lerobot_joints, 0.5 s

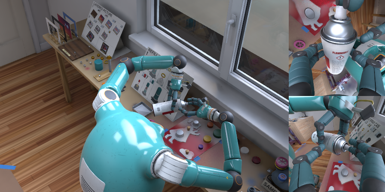R joints 57 35 -32 102 113 -59 42, 414 71 290, -20 95 -23, 98 19 -4, 60, tips 0 -39 145, 12 38 146, -12 38 146. L joints 80 57 -47 102 119 -103 120, 373 133 267, -44 -28 -85, -49 -72 49, 59, tips 0 38 145, 12 -37 147, -12 -38 147. Torso joints 466. Base. Camera -557 -831 1562, 45 58 -68, 78 -62 -1
{"right_j1.pos": 57.2, "right_j2.pos": 35.5, "right_j3.pos": -32.2, "right_j4.pos": 102.3, "right_j5.pos": 113.3, "right_j6.pos": -58.8, "right_j7.pos": 42.0, "right_grip.pos": 47, "right_thumb_x.pos": 0.0, "right_thumb_y.pos": -39.1, "right_thumb_z.pos": 145.5, "right_index_x.pos": 11.5, "right_index_y.pos": 37.7, "right_index_z.pos": 146.2, "right_middle_x.pos": -11.5, "right_middle_y.pos": 37.8, "right_middle_z.pos": 146.2, "left_j1.pos": 79.6, "left_j2.pos": 57.5, "left_j3.pos": -46.8, "left_j4.pos": 101.7, "left_j5.pos": 119.3, "left_j6.pos": -102.6, "left_j7.pos": 119.9, "left_grip.pos": 47, "left_thumb_x.pos": 0.0, "left_thumb_y.pos": 38.5, "left_thumb_z.pos": 145.4, "left_index_x.pos": 11.5, "left_index_y.pos": -36.9, "left_index_z.pos": 146.5, "left_middle_x.pos": -11.5, "left_middle_y.pos": -37.9, "left_middle_z.pos": 147.0, "t1.pos": 465.9, "forward.pos": 0.0, "left.pos": 0.0, "turn_left.pos": 0.0}

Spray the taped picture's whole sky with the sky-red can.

{"right_j1.pos": 54.1, "right_j2.pos": 30.1, "right_j3.pos": -34.1, "right_j4.pos": 103.7, "right_j5.pos": 110.7, "right_j6.pos": -55.0, "right_j7.pos": 37.2, "right_grip.pos": 36, "right_thumb_x.pos": 0.0, "right_thumb_y.pos": -39.6, "right_thumb_z.pos": 145.4, "right_index_x.pos": 11.5, "right_index_y.pos": 38.0, "right_index_z.pos": 146.2, "right_middle_x.pos": -11.5, "right_middle_y.pos": 11.5, "right_middle_z.pos": 141.7, "left_j1.pos": 79.5, "left_j2.pos": 62.4, "left_j3.pos": -47.0, "left_j4.pos": 107.4, "left_j5.pos": 117.3, "left_j6.pos": -103.3, "left_j7.pos": 121.1, "left_grip.pos": 35, "left_thumb_x.pos": 0.0, "left_thumb_y.pos": 3.5, "left_thumb_z.pos": 134.4, "left_index_x.pos": 11.5, "left_index_y.pos": -8.5, "left_index_z.pos": 139.4, "left_middle_x.pos": -11.5, "left_middle_y.pos": -8.2, "left_middle_z.pos": 139.6, "t1.pos": 465.9, "forward.pos": 0.0, "left.pos": 0.1, "turn_left.pos": 0.0}
